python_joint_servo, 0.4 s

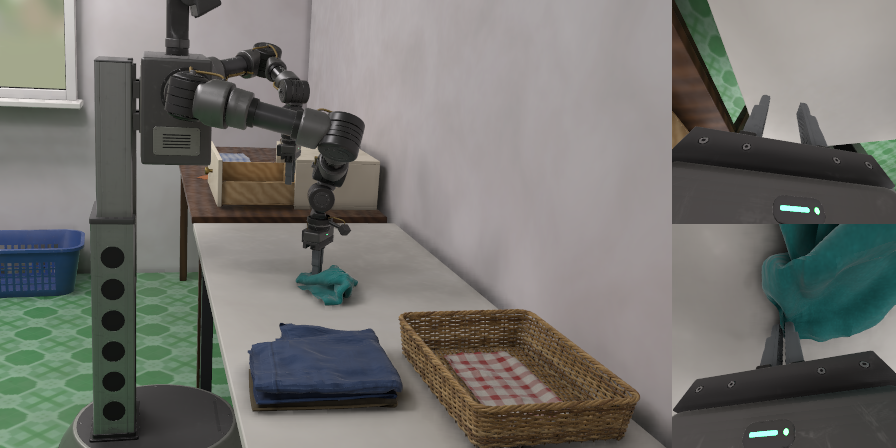R joints 81 20 -119 105 -61 -16 27, 432 -163 14, 0 0 -100, -57 -82 0, 6. L joints 105 42 -118 126 -69 -1 -30, 425 284 180, 0 -1 -100, -35 -94 1, 39. Torso joints 761. Base. Camera -23 -2166 666, 24 94 -24, 97 -23 6
right.servo_j([1.416, 0.351, -2.083, 1.825, -1.056, -0.279, 0.470])
right.gripper.move(0.006)
left.servo_j([1.834, 0.739, -2.065, 2.194, -1.198, -0.020, -0.528])
left.gripper.move(0.039)
torso.move(0.761)
base.move(0.000, 0.000, 0.000)

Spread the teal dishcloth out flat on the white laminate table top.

right.servo_j([1.412, 0.355, -2.085, 1.828, -1.053, -0.285, 0.468])
right.gripper.move(0.003)
left.servo_j([1.835, 0.737, -2.064, 2.193, -1.198, -0.019, -0.528])
